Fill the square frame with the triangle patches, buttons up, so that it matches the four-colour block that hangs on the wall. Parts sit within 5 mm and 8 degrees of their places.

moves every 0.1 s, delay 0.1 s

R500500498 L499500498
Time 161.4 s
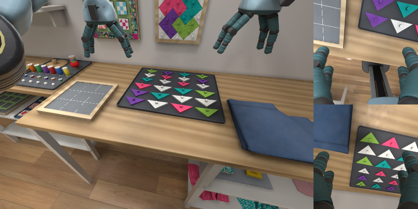C542 R561529345500600500400500502112t519434631i519566631m481566631r481434631e574505275 L460536355500600500600500498112t519566631i519434631m481434631r481566631e442513288 E501542

B502501502
B509504509
B517509517
B526514526
B534518534
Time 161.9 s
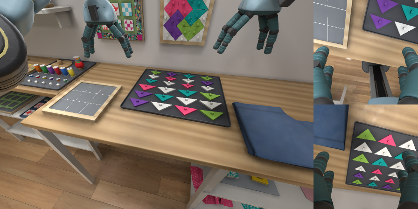C542 R561530345500600500400500502112t519434631i519566631m481566631r481434631e572505277 L460536356500600500600500498112t519566631i519434631m481434631r481566631e442514289 E501542

R496499501 B541522541
B545525546
B549527550
B552529553
R499499498 B554530555
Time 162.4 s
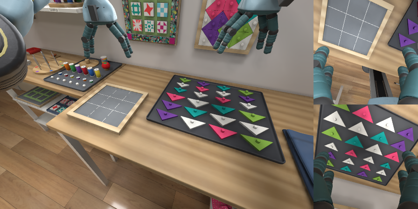C542 R561529345500600500400500502112t519434631i519566631m481566631r481434631e575505271 L460536356500600500600500498112t519566631i519434631m481434631r481566631e445513286 E501542

B553530555
B552529554
B549527551
B545525546
B540522540
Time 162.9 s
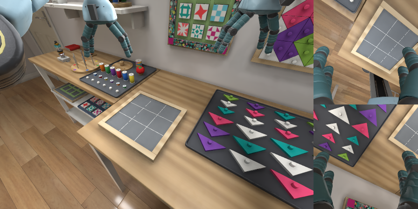C542 R561529345500600500400500502112t519434631i519566631m481566631r481434631e574504275 L460536355500600500600500498112t519566631i519434631m481434631r481566631e442513287 E501542

B534518534
B526513527
B518509518
L502499495 B509504509
hold
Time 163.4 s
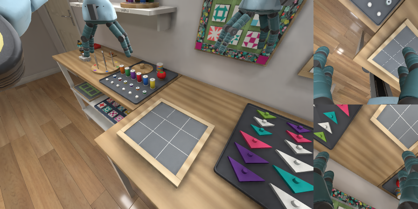C542 R561529344500600500400500502112t519434631i519566631m481566631r481434631e574504274 L460536355500600500600500498112t519566631i519434631m481434631r481566631e443513287 E501542

hold
hold
hold
hold
hold
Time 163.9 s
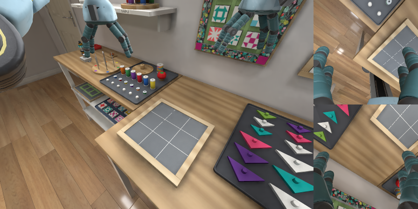C542 R561529345500600500400500502112t519434631i519566631m481566631r481434631e573505275 L460536355500600500600500498112t519566631i519434631m481434631r481566631e442513288 E501542

hold
hold
R500499498 L500499498
R499496499e498498503 L499496498e502498502
R499491499e498493503 L499492498e501493502
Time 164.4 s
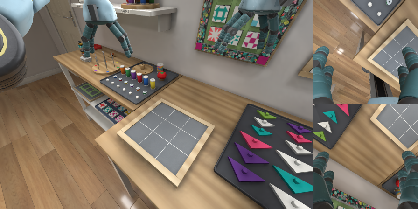C542 R561529345500600500400500502112t519434631i519566631m481566631r481434631e573505275 L460536355500600500600500498112t519566631i519434631m481434631r481566631e443513288 E501542

R499485499e499486502 L499486498e500486501
R500479498e499480502 L500480498e501481502
R500474498e498476502 L500474498e502477502
R500470498e497474503 L500470498e506478504
R499465499e493475505 L499466498e515483507
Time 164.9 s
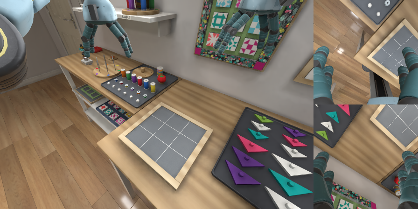C542 R561529345500600500400500502112t519434631i519566631m481566631r481434631e573505275 L460536355500600500600500498112t519566631i519434631m481434631r481566631e443513288 E501542

R499467499e494475505 L499467498e512482506
R499470499e496474504 L500470498e507478504
R500472498e499474502 L500472497e501474502
R500472498e499474502 L500472497e502475501
R500472498e499474502 L499473497e500473501
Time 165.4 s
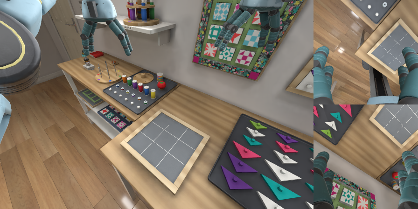C542 R561528345500600500400500502112t519434631i519566631m481566631r481434631e572505276 L460534355500600500600500498112t519566631i519434631m481434631r481566631e445515289 E501542

R499472498e498474503 L499473498e502475502
R499471498e497474503 L499472498e504476503
R499472498e498474503 L500472498e503475502
R500472498e499474502 L500473497e500473501
R500473498e499474502 L499474497e498472500
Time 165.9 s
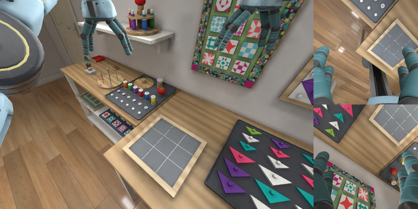C542 R561528345500600500400500502112t519434631i519566631m481566631r481434631e572505276 L460534355500600500600500498112t519566631i519434631m481434631r481566631e446515289 E501542

R500472498e498474503 L499473497e502476502
R499472498e498475503 L499473497e503476502
R499473499e498475503 L499473497e503476502
R500474499e499475502 L499474497e499474501
R500473498e498475503 L500473497e502476502
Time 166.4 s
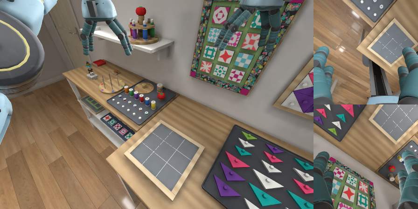C542 R561528345500600500400500502112t519434631i519566631m481566631r481434631e572505276 L460534355500600500600500498112t519566631i519434631m481434631r481566631e446515289 E501542

R500473498e498475502 L499474497e501475502
R499474498e499475502 L499475497e499474501
R499474498e499475502 L499475497e499474501
R499473498e499475503 L499474497e501475501
R499473498e498475503 L499474498e501475502
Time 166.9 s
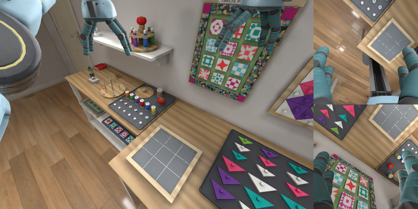C542 R561528345500600500400500502112t519434631i519566631m481566631r481434631e572506276 L460534355500600500600500498112t519566631i519434631m481434631r481566631e445516289 E501542

R500473498e498474503 L500473497e501475502
R500473498e499474502 L500474497e500474501
R500473498e499474502 L499474497e500474501
R499473498e499475503 L499474497e500474501
R499474498e499475503 L499474497e499474501
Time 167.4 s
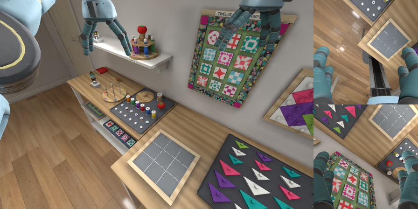C542 R561528345500600500400500502112t519434631i519566631m481566631r481434631e572506276 L460534355500600500600500498112t519566631i519434631m481434631r481566631e445516289 E501542

R499476498e500474502 L499476497e495471499
R500480498e502475500 L499480497e491469498
R500485498e502481501 L499486497e493477498
R499491498e500490502 L499492497e496487500
Le500497501
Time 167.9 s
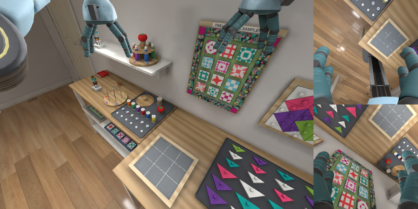C542 R561529345500600500400500502112t519434631i519566631m481566631r481434631e574505275 L460536355500600500600500498112t519566631i519434631m481434631r481566631e442513288 E501542

hold
hold
E496502
E477511
E449524
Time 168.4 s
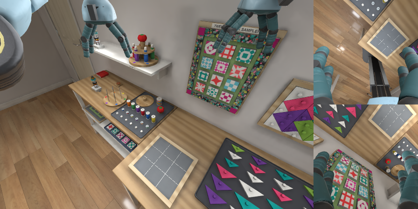C543 R558529346500600500400500499112t519434631i519566631m481566631r481434631e572504277 L457536354500600500600500500112t519566631i519434631m481434631r481566631e441513286 E499542

E425536
E420538
E438530
hold
hold
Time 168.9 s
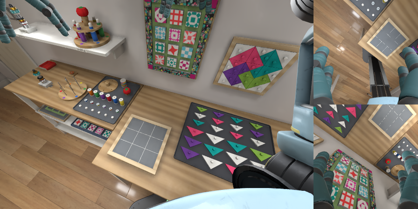C552 R515526362500600500406500466112t519434631i519566631m481566631r481434631e552501301 L417532335500600500594500534112t519566631i519434631m481434631r481566631e425509266 E480552

hold
hold
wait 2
R501500498500499500500t500501500i500499500m500499500r500501500 L500500497
R504506496500492500500t500512500i500488500m500488500r500512500 L497500494
R508513492500484500500e525502502 L493500491
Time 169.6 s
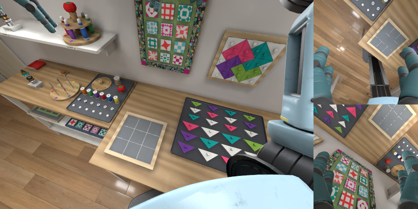C552 R513526362500600500407500463110t519437632i519563632m481563632r481437632e551501302 L415532334500600500593500535112t519566631i519434631m481434631r481566631e424509264 E479552

R515524487501474500500t500511500i500489500m500489500r500511500e545507504 L488500486e481492486
R521533482502466501500t500511499i500490499m500490499r500510499 L484500481
R528543478502461501500t500511500i500489500m500489500r500511500 L481499479
R532549475501459502500t500511500i500489500m500489500r500511500 L480499478
R534553473501459501500t500512500i500489500m500489500r500511500e564531497 L479500478
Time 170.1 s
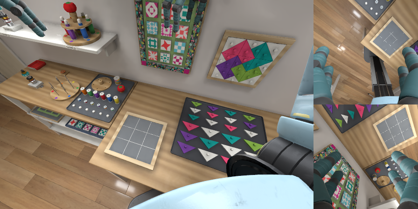C552 R522540356499600501432500426073t519456631i519546631m481546631r481454631e574505301 L409533328500600500593500536112t519566631i519434631m481434631r481566631e415505256 E479552

R535555472500459501500t500512500i500489500m500489500r500511500e561540497 L479500479e477499482
R536555472500459501500t500512500i500489500m500489500r500511500 L478500479e478501484
R538555472500458501500t500512500i500488500m500488500r500512500 L478500479
R538555472500458501500t500512500i500488500m500488500r500512500 L478500478
R539555472500458501500t500508500i500488500m500488500r500512500e545556484 L479500478
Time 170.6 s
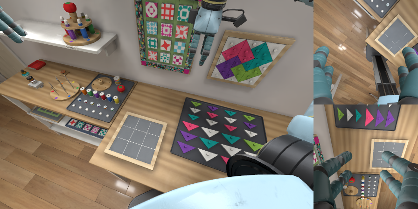C552 R536563346496600501484501401039t519475631i519530632m481530632r481470632e598522298 L400533320500600500593500536112t519566631i519434631m481434631r481566631e406504248 E479552

R540555471499459501500t500506500i500492500m500492500r500508500 L478499478
R541555472499459501500i500494500m500494500r500506500 L478499479
R541556473499459501500t500504499i500495499m500495499r500505499 L478500479
R542556473499459501500t500510497i500485495m500485495r500515495 L478500479
R543555473499459500500t500501500i500498500m500498500r500502500 L478500479
